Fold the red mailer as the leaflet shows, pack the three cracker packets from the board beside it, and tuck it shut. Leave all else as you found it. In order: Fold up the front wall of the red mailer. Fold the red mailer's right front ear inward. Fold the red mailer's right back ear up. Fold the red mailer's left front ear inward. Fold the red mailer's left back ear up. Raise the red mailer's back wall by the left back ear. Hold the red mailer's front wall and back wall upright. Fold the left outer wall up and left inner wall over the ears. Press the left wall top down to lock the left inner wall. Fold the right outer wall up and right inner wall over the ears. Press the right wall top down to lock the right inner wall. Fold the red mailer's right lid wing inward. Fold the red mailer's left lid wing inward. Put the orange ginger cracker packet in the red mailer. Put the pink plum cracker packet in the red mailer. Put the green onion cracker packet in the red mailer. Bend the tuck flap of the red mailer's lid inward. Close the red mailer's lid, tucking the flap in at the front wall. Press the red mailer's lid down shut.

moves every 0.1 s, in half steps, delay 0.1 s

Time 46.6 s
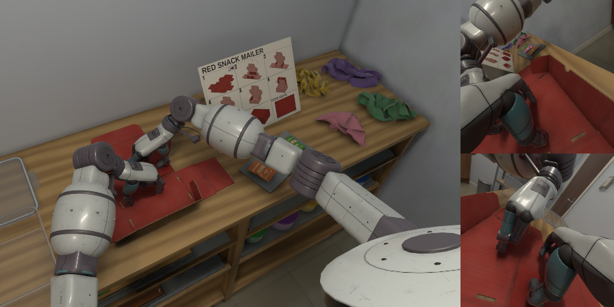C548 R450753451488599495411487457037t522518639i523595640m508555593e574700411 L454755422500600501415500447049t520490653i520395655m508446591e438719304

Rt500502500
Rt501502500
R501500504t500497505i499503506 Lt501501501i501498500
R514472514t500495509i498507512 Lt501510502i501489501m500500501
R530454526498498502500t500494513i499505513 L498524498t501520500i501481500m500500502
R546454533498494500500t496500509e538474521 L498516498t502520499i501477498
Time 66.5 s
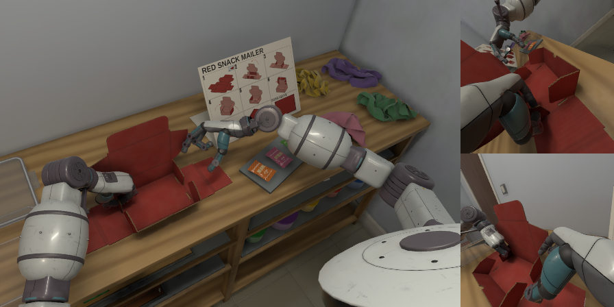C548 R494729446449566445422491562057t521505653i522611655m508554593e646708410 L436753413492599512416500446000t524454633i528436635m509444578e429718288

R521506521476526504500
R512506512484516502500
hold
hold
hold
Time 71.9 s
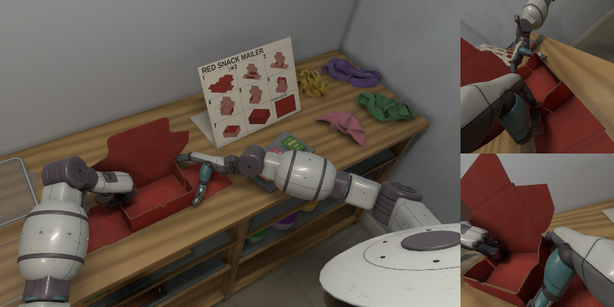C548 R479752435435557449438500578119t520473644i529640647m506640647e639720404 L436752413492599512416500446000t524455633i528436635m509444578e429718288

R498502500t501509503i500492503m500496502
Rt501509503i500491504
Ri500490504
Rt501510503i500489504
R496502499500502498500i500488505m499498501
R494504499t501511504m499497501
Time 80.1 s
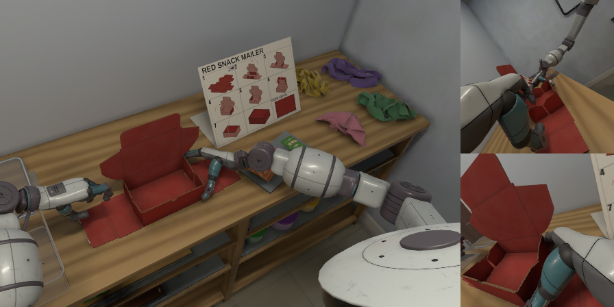C548 R486752441435557450439500579119t521475645i530639647m506637649e645718404 L427732399541587528427550452034t523479638i523404640m509445593e428721277

L559454540508502489500
L566470545505500493500
L572484548
L572492548e517510530
L568496546e517508530
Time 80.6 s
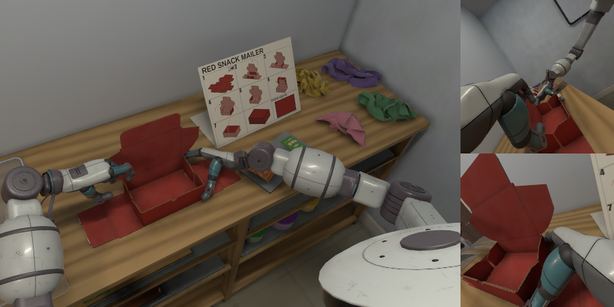C548 R486752441435557450439500579119t521475645i530639647m506637649e645718404 L447724411546583531430555455034t523479638i523404640m509445593e432724284

L554496538e514506526
L507506505498500502500e498498502
L453516469495500507500
L421528449492498511500
L423538449492500513500
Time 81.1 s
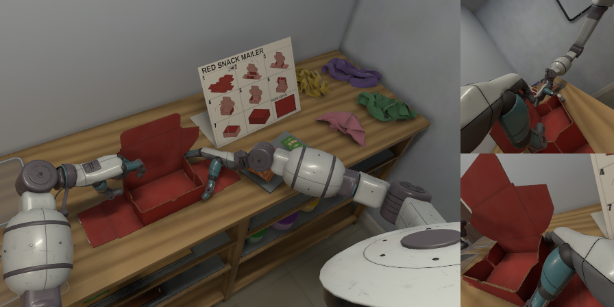C548 R486752441435557450439499579119t521475645i530639647m506637649e645718404 L443727409542586528428551453034t523479638i523404640m509445593e431723283

L428546454490500514500
L430546456488500514500
L428526454488500516500
L428502454490500516500
L455492469494500511500
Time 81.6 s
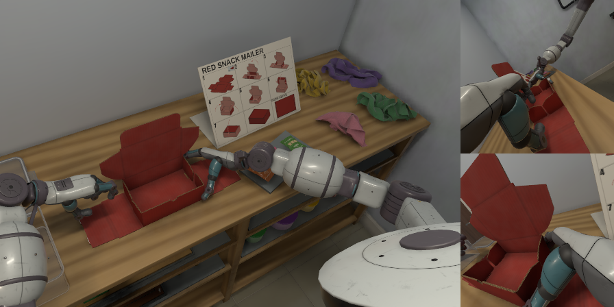C548 R486752441435557450439499579119t521475645i530639647m506637649e645718404 L424734396531593521422537449034t523479638i523404640m509445593e425718276

L482498489
hold
hold
L493518495494500511500
L484538490487500520500e489484494
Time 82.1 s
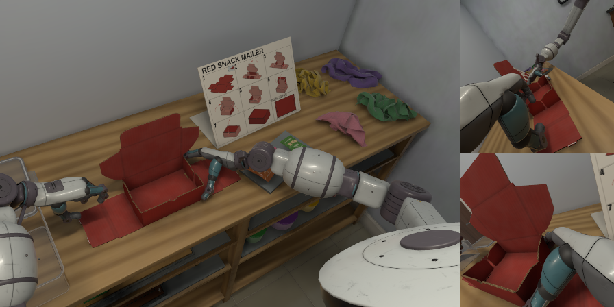C548 R486752441435557450439499579119t521475645i530639647m507637649e645718404 L421736394526595518421532448034t523479638i523404640m509445593e424716275

L484554490485500521500e491486495
L489562494488500516500
L496568499493500509500
L500564500
L502544502
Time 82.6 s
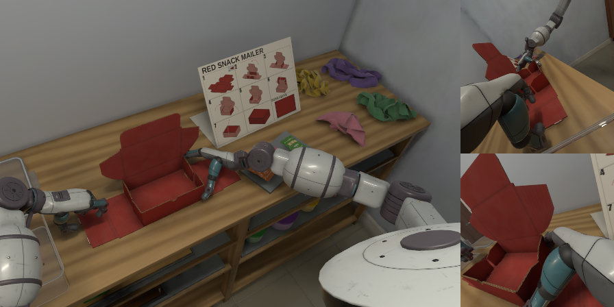C548 R486752441435557450439499579119t521475645i530639647m507637649e645718404 L418751392515598510418518446034t523479638i523404640m509445593e424717275

hold
hold
hold
L500508500
L502518500
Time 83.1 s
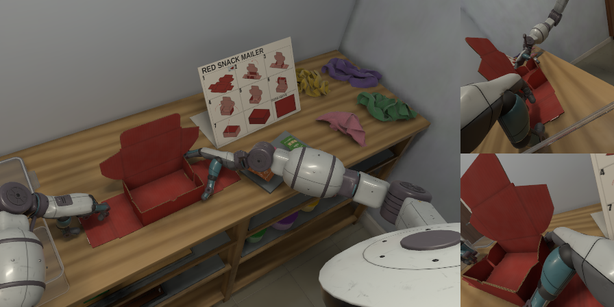C548 R486752441435557450439499579119t521475645i530639647m506637649e645718404 L418754393515598510418518446034t523479638i523404640m509445593e425718274

L502524502
L502522502
L502514502
hold
hold
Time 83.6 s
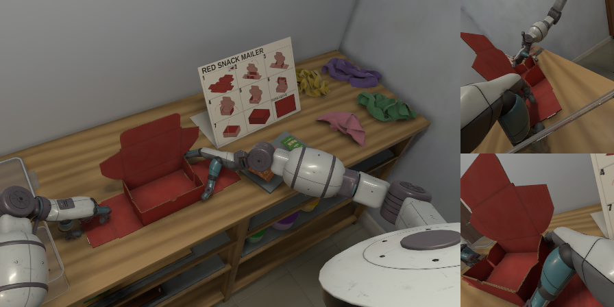C548 R486752441435557450439499579119t521475645i530639647m507637649e645718404 L419757393515598510418518446034t523479638i523404640m509445593e426719275

hold
L505500503
L509496505
L511496508
L512498510
L514500512
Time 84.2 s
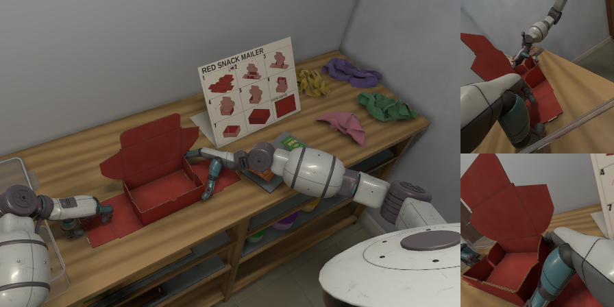C548 R486752441435557450439499579119t521475645i530639647m507637649e645718404 L421757394515598510418518446034t523479638i523404640m509445593e426719275

L514502510
hold
hold
hold
L502486502502500498500t500498499
L500470500505500493500t500497499
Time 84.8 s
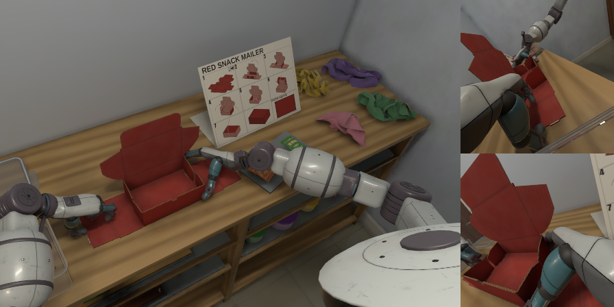C548 R486752441435557450439500579119t520475645i530639647m507637649e645718404 L422756395515598510418518446036t523481639i523404640m509445593e426720276

L498456500508500489500
L498454498511500482500t500497499
L502446502515500477500
L507440503516502475500e500502498
L514432510516502475500t500501500
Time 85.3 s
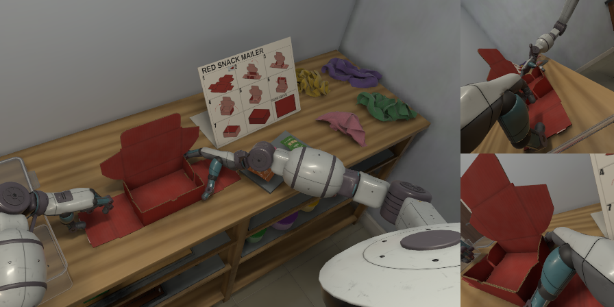C548 R486752441435557450439500579119t521475645i530639647m506637649e645718404 L423744395528594519421534448033t523478638i523404640m509445593e426720275

L521430515516500475500
L534434525515500477500
L545440531511500482500
L559452540508500487500
L566468545
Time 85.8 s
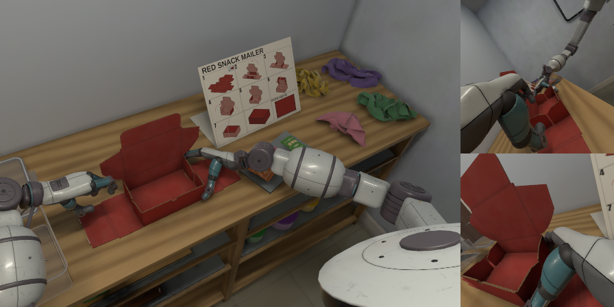C548 R486752441435557450439500579119t521475645i530639647m506637649e645718404 L432727401545584530429554454034t523479638i523404640m509445593e429723279

L570484548e517510530
L572492548502500498500e517508530
L568496546
L556498538500500500500
L507506505497500505500
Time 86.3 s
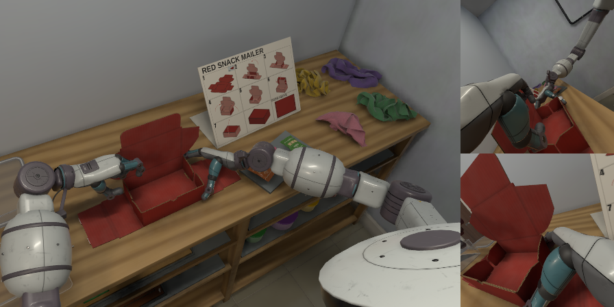C548 R486752441435557450439500579119t521475645i530639647m506637649e645718404 L452723414547583530430556455034t523479638i523404640m509445593e434725287

L453516469495500509500
L421530449494498511500
L421538449492500511500
L428546454490500514500
L432544456490500516500e475478467
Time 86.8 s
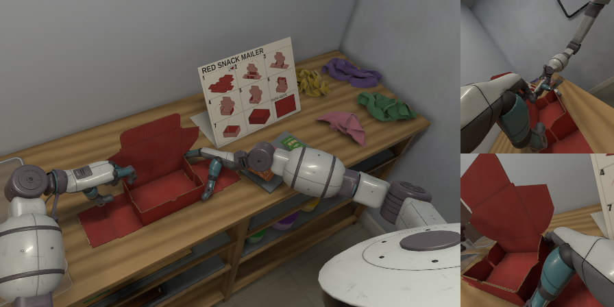C548 R486752441435557450439499579119t521475645i530639647m506637649e645718404 L437730405539588526426547452034t523479638i523404640m509445593e429721280

L430526454488500516500
L428502452488500516500
L453492469
L482496489497500505500
hold
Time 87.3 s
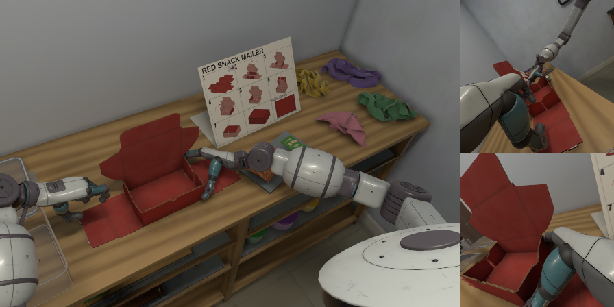C548 R486752441435557450439499579119t521475645i530639647m506637649e645718404 L422734394529594520422535449034t523479638i523404640m509445593e424716275

hold
L491518497494500511500
L482538491487500520500
L482554491487500520500
L487564494488500516500
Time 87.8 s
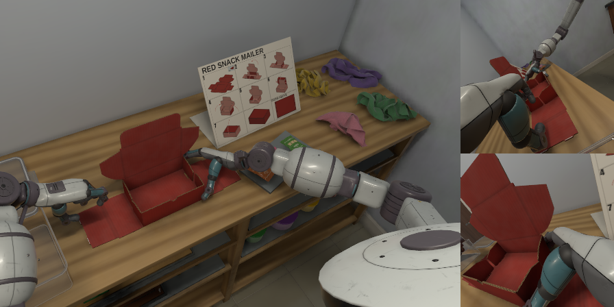C548 R486752441435557450439499579119t521475645i530639647m506637649e645718404 L419739393520597514419524447034t523479638i523404640m509445593e423714274

L494570499
L500564502497500505500
L502544502
hold
hold
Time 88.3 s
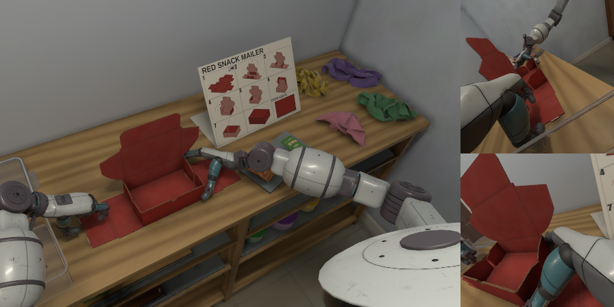C548 R486752441435557450439499579119t521475645i530639647m506637649e645718404 L418753393514599509417517446034t523479638i523404640m509445593e425718275

hold
L500508500
L502518500
L504524501
L504522501
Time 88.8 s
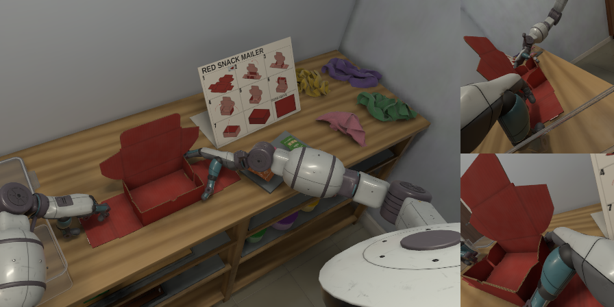C548 R486752441435557450439499579119t521475645i530639647m506637649e645718404 L418755393514599510418517446034t523479638i523404640m509445593e425719275

L502514502
hold
hold
L503498504
L507496505e496496501
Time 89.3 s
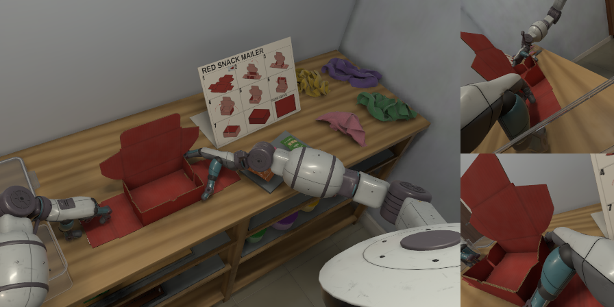C548 R486752441435557450439499579119t521475645i530639647m506637649e645718404 L419757393514599510418517446034t523479638i523404640m509445593e426719275

L511498508e498496500
L514498510
L514500510
Rt499507502m499498501 L513500508
hold
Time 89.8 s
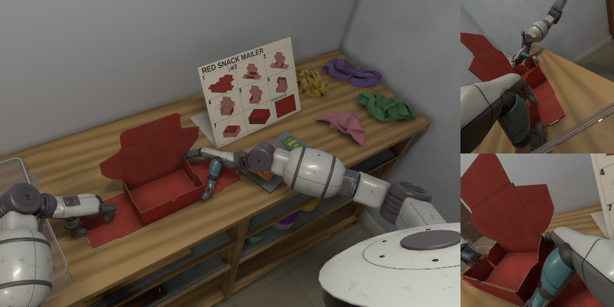C548 R486752441435557450439499579119t521475645i530639647m507637649e645718404 L422757395514599509418517446034t523479638i523404640m509445593e426719276

L503500504
hold
hold
L498486498503500495500
L495470497505500493500
L493458497508500489500
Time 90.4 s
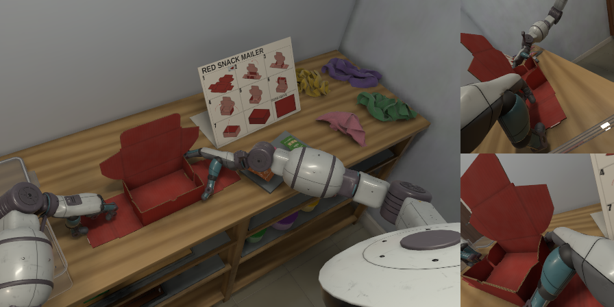C548 R486752441435557450439500579119t521475645i530639647m507637649e645718404 L423755395516598511418519446034t523479638i523404640m509445593e426719275

L498454498512500484500
L500448500513500478500
L505440503514500476500
L514434510516500475500
L525434516516502475500
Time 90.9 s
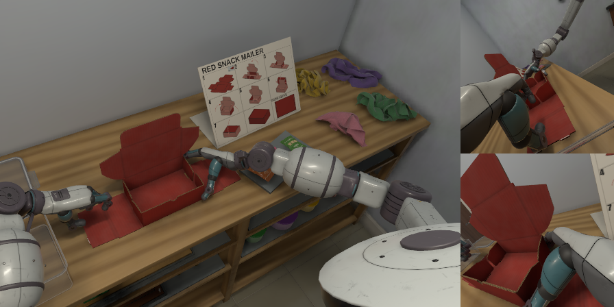C548 R486752441435557450439500579119t521475645i530639647m507637649e645718404 L423741396532592521423538449034t523479638i523404640m509445593e426720275

L536434525515502477500e508508515
L546440533511500482500
L559452540508500489500
L568468544505500493500
L570482548
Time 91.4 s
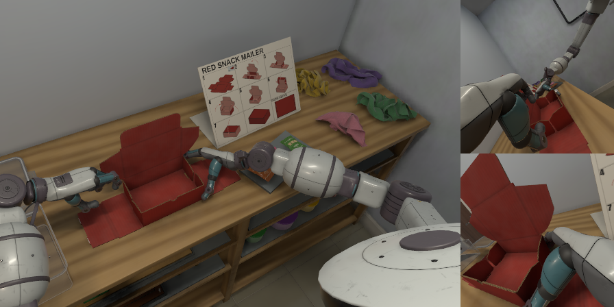C548 R486752441435557450439500579119t521475645i530639647m507637649e645718404 L436725404546584530430555455034t523479638i523404640m509445593e430723281

L570492548
L568496546500500498500
L556498538e514506524
L507504505499500504500
L453516469495500509500
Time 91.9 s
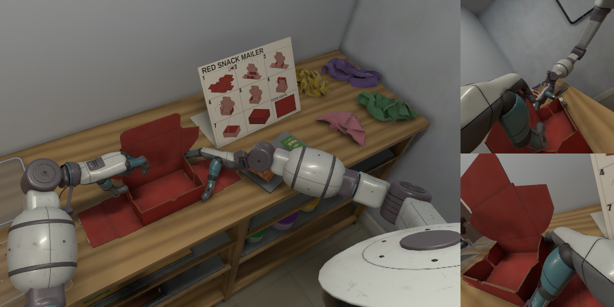C548 R486752441435557450439500579119t521475645i530639647m507637649e645718404 L453723415546583530430555455034t523479638i523404640m509445593e433724287

L423530449494498511500
L423538449492500511500
L428544454490500514500
L430546456488500516500
L430528454488500516500e473470470
